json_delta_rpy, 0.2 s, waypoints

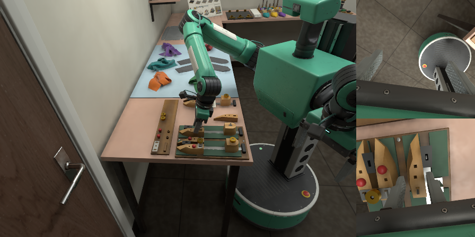R 538 -24 882, 23 -10 -97, -41 -91 0, 36. L 399 399 1058, 0 0 -100, 0 -100 0, 110. Base. Camera 828 599 1492, -25 -74 -63, -93 37 -7

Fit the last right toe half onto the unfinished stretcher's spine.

{"right": {"position": {"x": -68.4, "y": -14.5, "z": 30.4}, "rotation": {"roll": 2.5, "pitch": 4.3, "yaw": -3.1}, "grip": 0.44}, "left": {"position": {"x": -0.2, "y": 0.1, "z": 0.0}, "rotation": {"roll": 0.1, "pitch": -0.1, "yaw": 0.0}}, "base": {"forward": 0.5, "left": -0.2, "turn_left": 0.0}}
